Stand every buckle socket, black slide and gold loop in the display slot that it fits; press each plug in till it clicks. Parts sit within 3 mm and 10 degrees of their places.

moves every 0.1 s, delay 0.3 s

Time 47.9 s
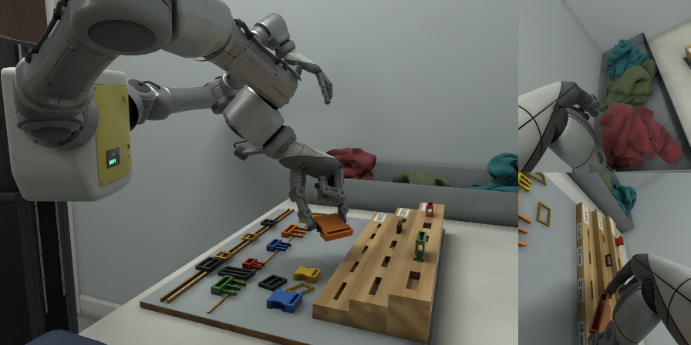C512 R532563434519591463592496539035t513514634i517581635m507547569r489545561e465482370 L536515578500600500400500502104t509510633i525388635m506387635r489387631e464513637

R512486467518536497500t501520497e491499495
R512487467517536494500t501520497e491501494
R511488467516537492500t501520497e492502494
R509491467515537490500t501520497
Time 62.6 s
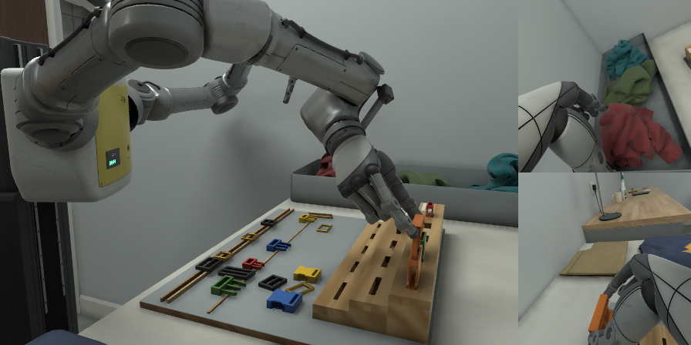C512 R553550389563571470456502410034t513516634i515584635m507548568r489547560e473486376 L535515577500600500400500502104t509510633i525388635m506387635r489387631e464513637

R499499500t500542487
Rt499542487
Rt499542487
Rt499542487
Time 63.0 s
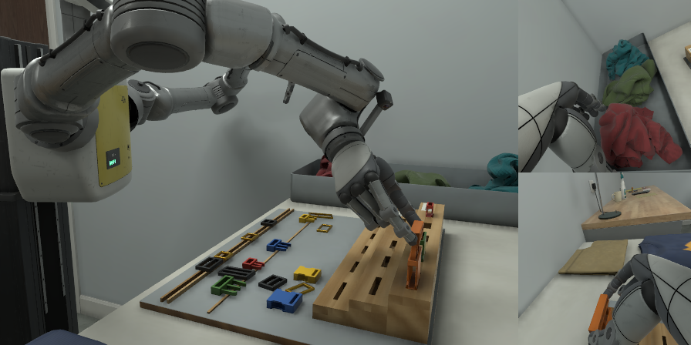C512 R553552389563571470456502410034t513516634i516584635m507548568r489547560e473486376 L536515577500600500400500502104t509510633i525388635m506387635r489387631e464513637

R499500501t499542487
Rt499542487
Rt499542487
Rt499542487
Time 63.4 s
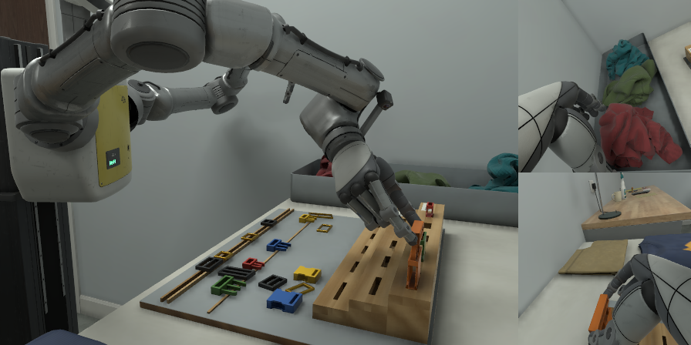C512 R553552389563571470456502410034t513516634i516584635m507548568r489547560e473486376 L536515577500600500400500502104t509510633i525388635m506387635r489387631e464513637

Rt499542487
R499501500t499542487
R500508500t499542487
R500516499t499542487
R501520499501500501500t499541487
R502518499t499541487
R502518498t504541488
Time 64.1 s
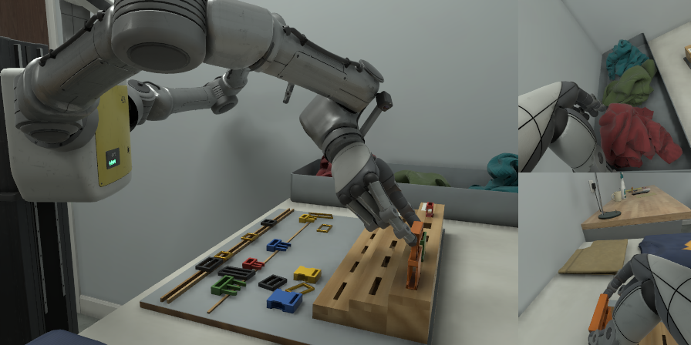C512 R553553389564571470456502410034t513516634i516584635m507548568r489547560e474487376 L535515577500600500400500502104t509510633i525388635m506387635r489387631e464513637

R503513498t504541488
R501510498t504540488
Rt504540488
Rt504540488
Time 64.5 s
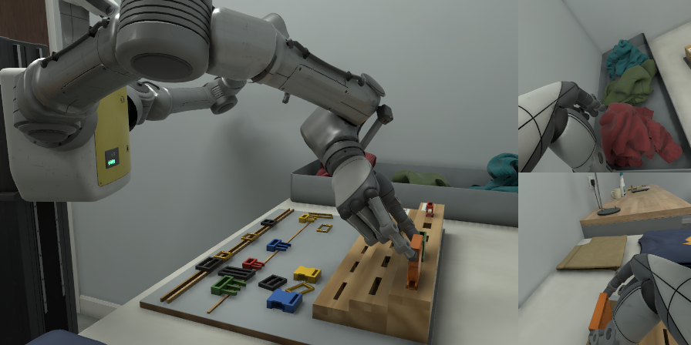C512 R553558389563571470455502410034t513518633i517585635m507548568r489547560e475490377 L535515578500600500400500502104t509510633i525388635m506387635r489387631e464513637

Rt504540488
Rt504540488
Rt504540488
R501509498t502531493i503466492
R499504499t501511499i501488499
R498499499t500499500i500501500
R499499499
R498499500i500501500
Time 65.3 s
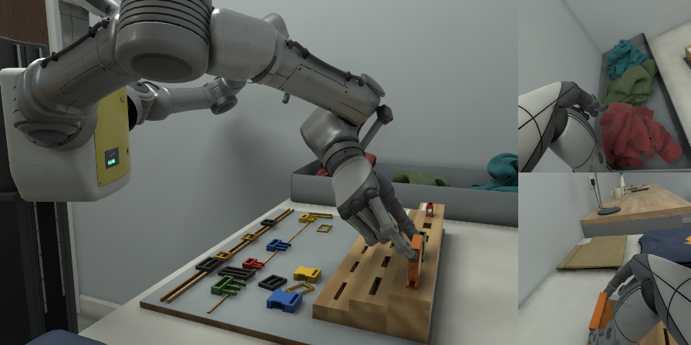C512 R553558389564571470456502410033t513518633i517586635m507548568r489547560e475490377 L535515578500600500400500502104t509510633i525388635m506387635r489387631e464513637

R497498500t500500499
R496496500t500498500i500502500
R494492502t499493500i500506500m500499504r500498503
R491489504500498500500t498489500i499511500m500499506r500497507
